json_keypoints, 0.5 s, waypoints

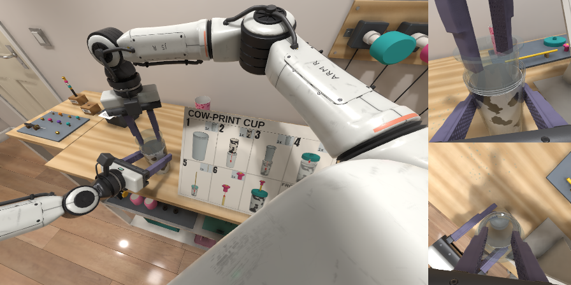R 546 -78 1004, 0 0 -100, -26 -96 0, 43. L 549 -86 919, 48 -79 -37, -85 -52 0, 78. Base. Head -35 46. Camera 136 -46 1350, 57 -40 -72, -57 -82 0
{"right": {"points": [546.1, -78.3, 1124.0, 554.3, -47.9, 1004.0, 537.8, -108.5, 1004.0]}, "left": {"points": [490.9, 8.6, 963.7, 507.3, -111.8, 918.8, 590.6, -60.8, 918.7]}, "base": [0.0, 0.0, 0.000], "head": [-0.610, 0.798]}

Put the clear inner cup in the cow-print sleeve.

{"right": {"points": [545.8, -78.2, 1094.2, 552.7, -52.5, 974.2, 538.8, -103.5, 974.1]}, "left": {"points": [491.2, 8.7, 964.2, 517.0, -105.7, 919.0, 580.9, -67.0, 919.2]}, "base": [0.0, 0.0, 0.001]}
